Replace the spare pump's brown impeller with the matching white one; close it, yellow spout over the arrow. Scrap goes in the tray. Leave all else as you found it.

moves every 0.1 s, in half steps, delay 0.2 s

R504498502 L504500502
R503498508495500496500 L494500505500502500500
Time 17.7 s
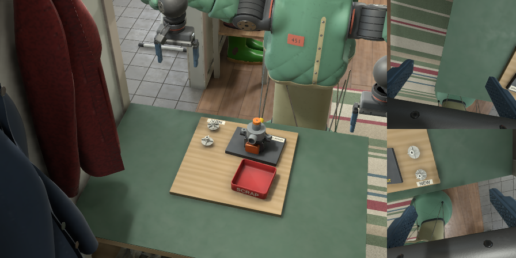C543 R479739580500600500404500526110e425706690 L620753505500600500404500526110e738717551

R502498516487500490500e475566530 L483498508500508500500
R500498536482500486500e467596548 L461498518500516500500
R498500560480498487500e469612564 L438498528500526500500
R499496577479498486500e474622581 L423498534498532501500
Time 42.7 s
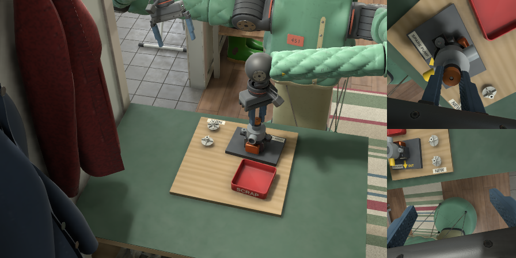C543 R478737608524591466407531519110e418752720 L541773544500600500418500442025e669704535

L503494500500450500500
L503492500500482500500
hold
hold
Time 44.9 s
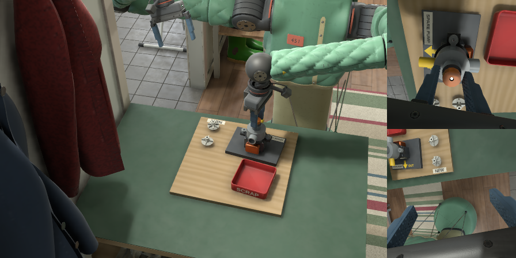C543 R479737608524591466407531519110e418752720 L541773544500600500447500415035e669699538

L503494500500562500500
L503496500500588500500e477536483
L503498500500604500500
L502500503500608500500e474542482
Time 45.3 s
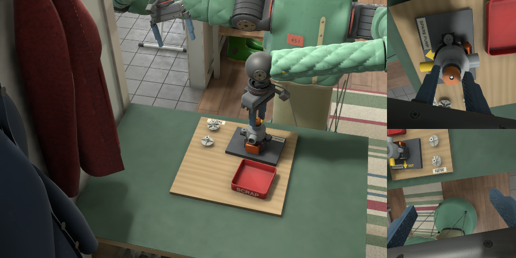C543 R479737608524591466407531519110e418752720 L541773544500600500419500442035e669703535

L504502502500608500500
L503500500498608501500e476540485
L503500500498606501500
L504498502500608500500e473536488
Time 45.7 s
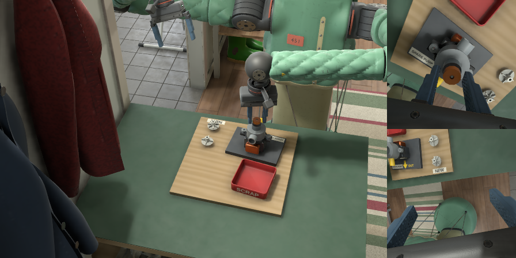C543 R478737608524591466407531519110e418752720 L541773544500600500402500519035e670712532

L501500502500610500500
L501500502500606500500e471534489
L501500502500606500500
L504500502500608500500e473532491
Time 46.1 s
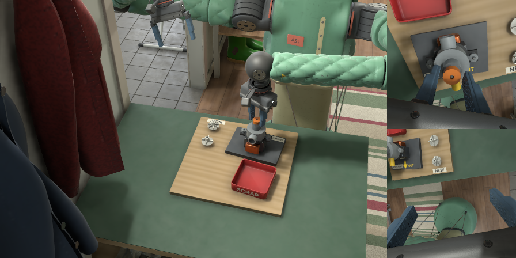C543 R478737608524591466407531519110e418752720 L541773544500600500446500584035e669720529

L504502502500606500500
L503500500500610500500e471532492
L501502502500608500500
L501500502498608501500e471526495
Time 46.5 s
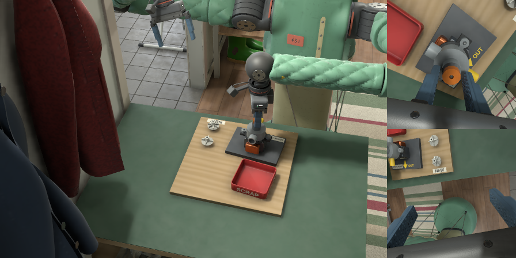C543 R479737608524591466407531519110e418752720 L541773544500600500524500597035e669727527

L504500502498608501500
L504498502500608500500
L503500500500608500500e469524496
L501500502500606500500
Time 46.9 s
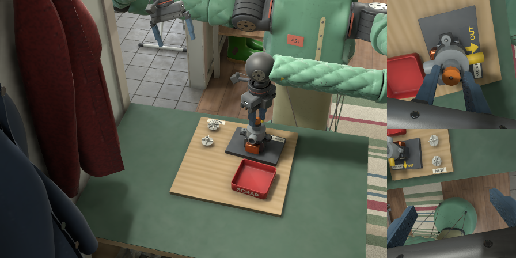C543 R479737608524591466407531519110e418752720 L541773544500600500587500549035e668733526

L503500500500608500500e472522496
L503502500500608500500
L502500503498610501500e475522497
L502500503498608501500
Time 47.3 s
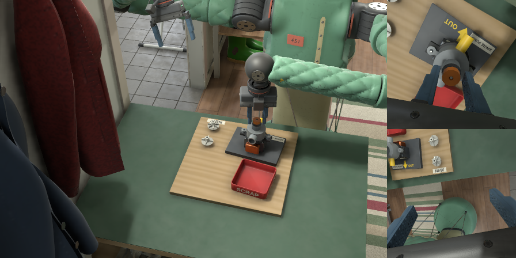C543 R478737608524591466407531519110e418752720 L541773544500600500596500472035e667738525

L503500500500608500500e473520498
L503500500500602500500
L502498503500592500500
L502500503500566500500
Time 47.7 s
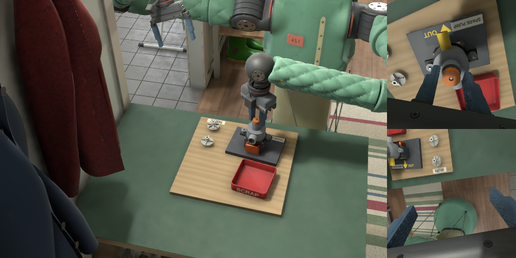C543 R478737608524591466407531519110e418752720 L541773544500600500540500408035e666742525

L501500502500530500500
hold
L503498500500500500482
hold
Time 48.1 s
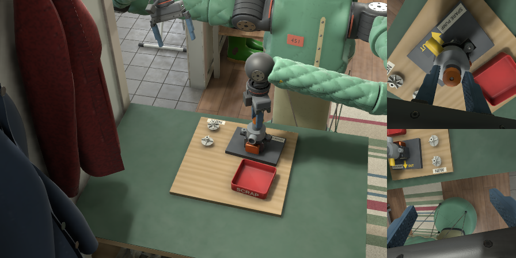C543 R478737608524591466407531519110e418752720 L541773544500600500519500402035e665745524

hold
hold
hold
L502500503500476500500e478490501
L504500502500438500500
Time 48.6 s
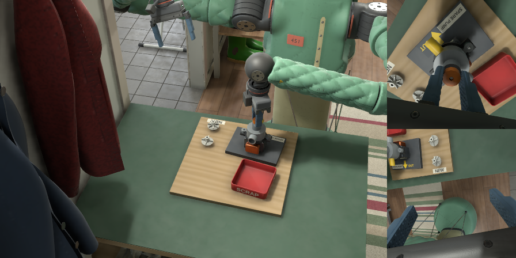C543 R478737608524591466407531519110e418752720 L541773544500600500522500402024e665745524

L504500502500412500500
L504500502500398500500e480480503
L503500500500392500500
L503500500500392500500e478476504
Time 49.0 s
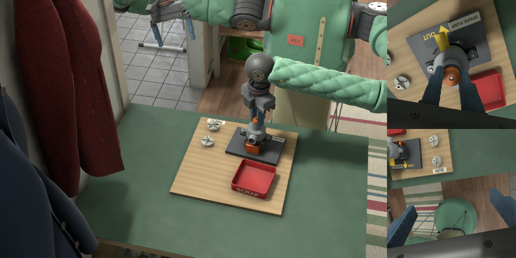C543 R478737608524591466407531519110e418752720 L541773544500600500571500429024e666741525

L503500500500392500500
L503500500500392500500
L504500502500392500500e481476505
L504498502500392500500
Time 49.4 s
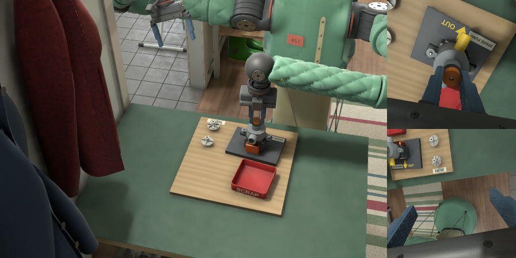C543 R478737608524591466407531519110e418752720 L541773544500600500599500512024e667737525

L504498502500390500500
L504498502500390500500e479472506
L504498502500392500500
L504498502500392500500e478470507
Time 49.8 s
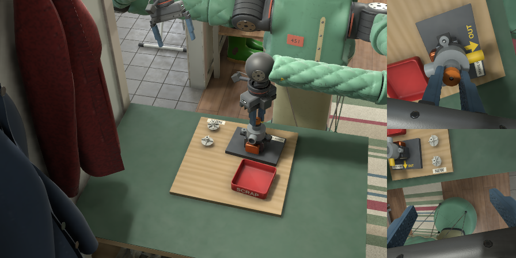C543 R478737608524591466407531519110e418752720 L541773544499600500567500574024e668731526

L504498502500392500500
L504498502500392500500e478470507
L504498502500390500500
L504498502502392499500e476468508
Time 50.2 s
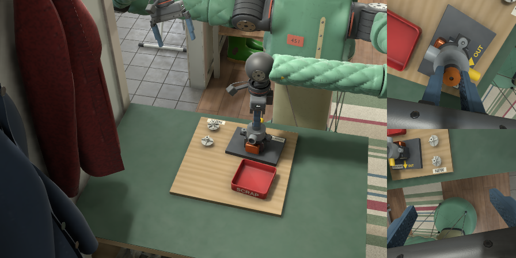C543 R478737608524591466407531519110e418752720 L541773544499600500483500599024e669725528

L504498502502392499500
L504498502500392500500e476466511
L504498502500392500500
L504498502500394500500e476466511
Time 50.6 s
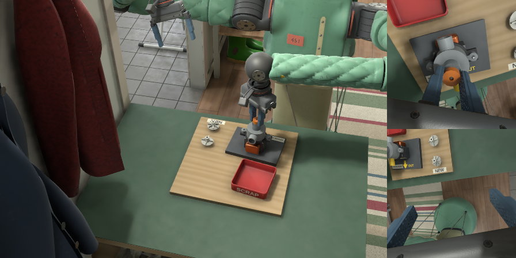C543 R479737608524591466407531519110e418752720 L541773544500600500422500563024e669717530

L504498502500392500500
L504498502500392500500e473462514
L504498502500392500500
L504498502500394500500e472460516
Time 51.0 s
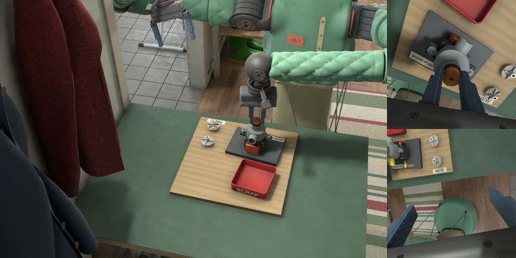C543 R479737608524591466407531519110e418752720 L541773544500600500401500487024e669709533

L504498502500396500500
L504498502500406500500e471464518
L504496502500436500500
L504494502500472500500
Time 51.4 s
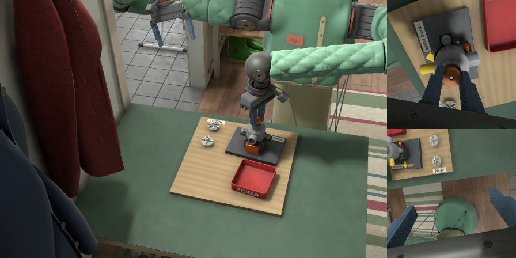C543 R478737608524591466407531519110e418752720 L541773544500600500437500423024e669701536

L504492502
hold
hold
L504498502500500500500
hold
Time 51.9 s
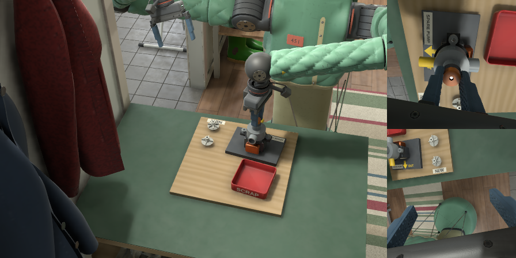C543 R478737608524591466407531519110e418752720 L541773544500600500447500415024e669700537

hold
hold
L501500502500500500500
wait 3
L504500502500500500511
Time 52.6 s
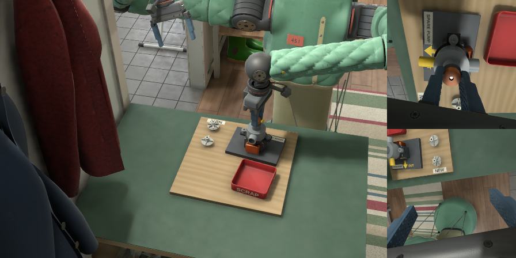C543 R479737608524591466407531519110e418752720 L541773544500600500448500415024e668700537

hold
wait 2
L501498502500502500500
L501496502498530501500
L503494500500568503500
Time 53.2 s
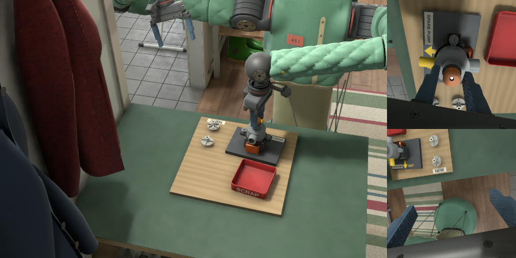C543 R478737608524591466407531519110e418752720 L541773544500600500448500415035e668700537

L506496501500592500500e479538483
L503498500500600500500
L501498502500606500500e472540484
L503500500500608500500
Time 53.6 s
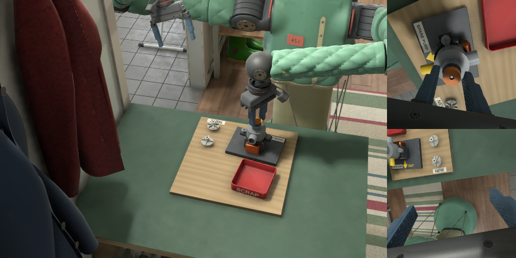C543 R479737608524591466407531519110e418752720 L541772544500600500412500452035e669707534

L504500502500606500500e473540485
L502502503500608500500
L501500502500610500500e473536488
L503500500500608500500
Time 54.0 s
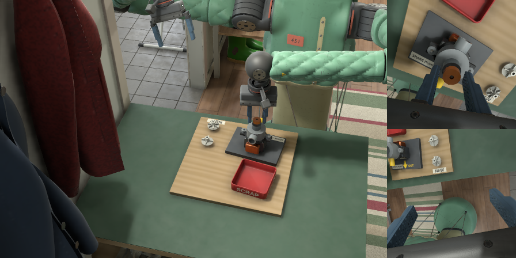C543 R479737608524591466407531519110e418752720 L541772544500600500408500540035e669716531

L503498500500610500500e471536489
L503500500500610500500
L502500503500608500500e471530492
L504502502500608500500
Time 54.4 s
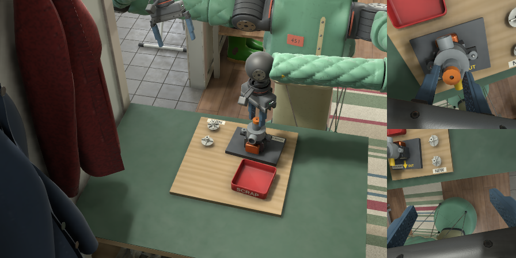C543 R478737608524591466407531519110e418752720 L541772544500600500457500590035e669723528

L501500502498608501500e472528494
L501500502500606500500
L504500502500606500500e471526495
L503502500500606500500
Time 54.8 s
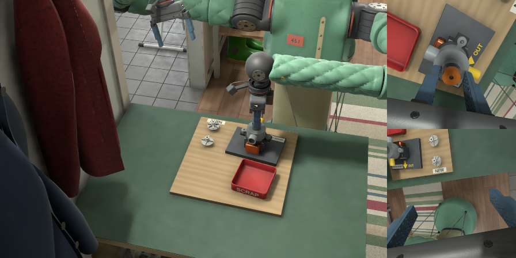C543 R478737608524591466407531519110e418752720 L541773544500600500536500593035e668729527

L503498500498608501500e469522496
L501500502500610500500
L504500502500606500500
L504502502500608500500e472526496
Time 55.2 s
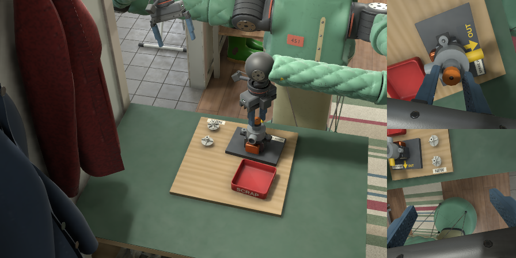C543 R479737608524591466407531519110e418752720 L541773544500600500596500529035e667735526

L501500502500608500500
L501498502500610500500e473516498
L501500502501606502500
L503500500500610503500
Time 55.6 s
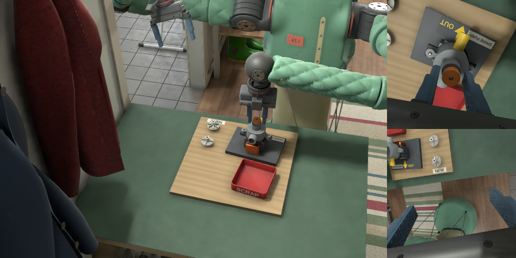C543 R478737608524591466407531519110e418752720 L541773544500600500592500461035e666740525

L503502500498602501500e476518498
L504500502500592500500
L502498503500562500500
L501500502500526500500
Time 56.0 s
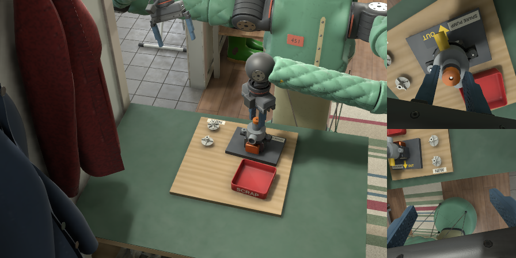C543 R479737608524591466407531519110e418752720 L541773544500600500538500408035e666744524

hold
L503500500500500500482
hold
hold
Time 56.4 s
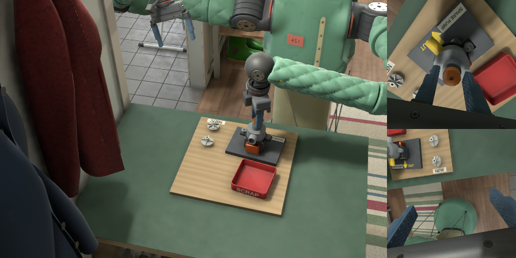C543 R478737608524591466407531519110e418752720 L541773544500600500520500402035e665745524

hold
L504498502500498500500
L504498502500472500500
L504498502500436500500
L504498502500410500500e480480503
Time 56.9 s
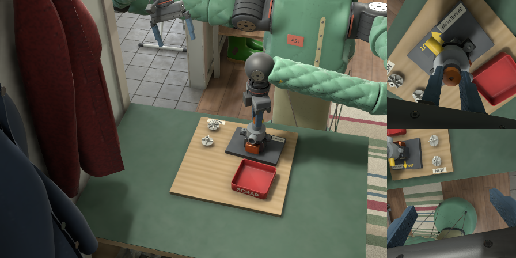C543 R478737608524591466407531519110e418752720 L541773544500600500522500403025e665744524

L504498502500398500500
L504498502500392500500
L504498502500392500500e478474504
L504498502500390500500
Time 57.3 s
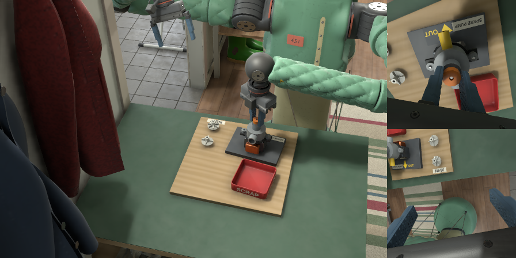C543 R479737608524591466407531519110e418752720 L541773544500600500579500438025e666741525

L504498502500392500500
L504498502500392500500e478476504
L504498502500392500500
L502498503500392500500e476474505
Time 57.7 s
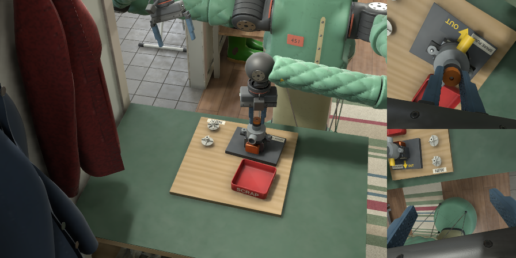C543 R478737608524591466407531519110e418752720 L541773544500600500599500515025e667736526

L504498502500392500500
L502498503500390500500e479472506
L504498502500390500500
L503498500500390500500e478470507
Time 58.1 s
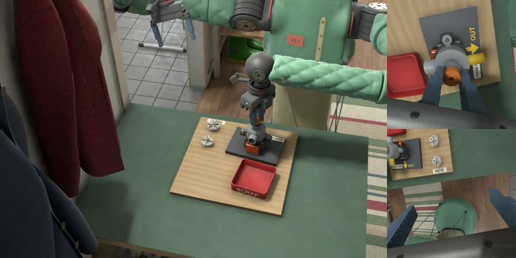C543 R478737608524591466407531519110e418752720 L541773544500600500558500581025e668730527

L503498500500392500500
L503496500500394500500e476470508
L503496500500392500500
L501496502500390500500e477466510
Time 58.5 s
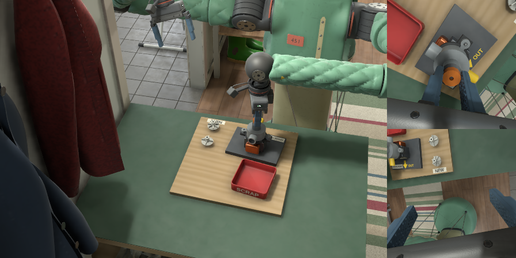C543 R479737608524591466407531519110e418752720 L541773544500600500472500596025e669724528

L503496500500392500500
L503496500500390500500e476464511
L503496500500394500500
L503496500500390500500e477462513
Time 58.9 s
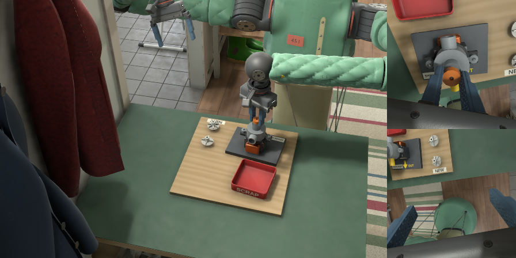C543 R478737608524591466407531519110e418752720 L541773544500600500411500545025e669717530

L503496500500392500500
L503496500500392500500e474460515
L503496500500392500500
L503496500500400500500e472462516
